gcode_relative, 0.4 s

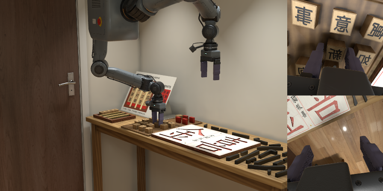R 325 -399 382, 0 0 -100, 0 -100 0, 94. L 313 144 35, 0 0 -100, 26 -96 0, 44. Base. Camera -797 -2146 692, 40 90 -19, 91 -41 -2

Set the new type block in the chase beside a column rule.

T2 G91 G1 X0.0 Y0.0 Z0.0 A0.1 B0.1 C0.0 S0.0
